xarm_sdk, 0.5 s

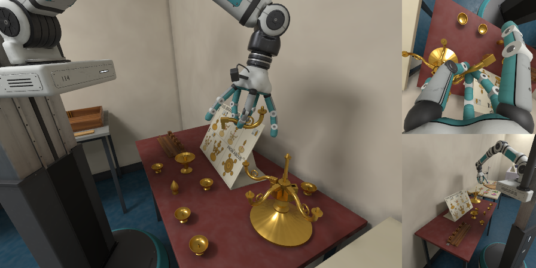R 655 -34 353, -28 -12 -95, -6 99 -11, 7, tips 0 -12 147, 89 -29 145, 6 9 145, -7 9 146, -89 -29 145. Base. Camera 629 -553 544, -15 91 -40, 99 14 -7
arm.set_servo_cartesian([655.2, -34.0, 353.3, -173.3, -16.6, -178.6])
arm.set_gripper_position(37)
arm.move_thumb(0.0, -11.8, 147.1)
arm.move_index(89.3, -28.8, 145.4)
arm.move_middle(6.3, 9.0, 145.5)
arm.move_ring(-7.2, 9.1, 145.5)
arm.move_little(-89.1, -28.7, 144.9)
base.move(0.0, 0.0, 0.0)

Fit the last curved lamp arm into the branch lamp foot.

arm.set_servo_cartesian([653.9, -33.7, 354.3, -173.3, -16.6, -178.6])
arm.set_gripper_position(58)
arm.move_thumb(-1.0, 15.9, 127.5)
arm.move_index(89.3, -28.8, 145.5)
arm.move_middle(-1.6, -11.5, 130.7)
arm.move_ring(1.2, -12.1, 130.7)
arm.move_little(-88.7, -28.6, 145.1)
base.move(23.8, -1.1, 0.0)
